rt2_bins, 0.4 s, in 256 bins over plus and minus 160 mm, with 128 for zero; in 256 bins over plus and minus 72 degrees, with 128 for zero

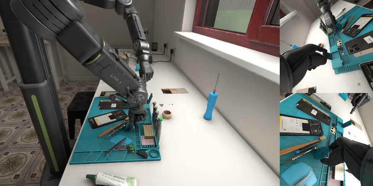R 303 -372 773, -18 -14 -97, 48 85 -21, 6, tips 13 26 104, 13 54 106, 5 37 56, -8 34 51, -18 33 46. L 421 -119 842, -6 0 -100, -13 99 1, 0, tips 28 -65 79, 24 -89 104, 5 -33 54, -8 -32 49, -18 -31 46. Base. Camera 189 -866 1180, 24 86 -45, 96 -26 2

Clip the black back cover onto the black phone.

0 127 128 132 132 124 128 255 128 128 128 128 128 128 128 128 128 128 129 127 128 129 127 128 128 128 128 128 128 255 128 128 128 128 128 128 128 128 128 128 128 128 128 128 128 128 128 128
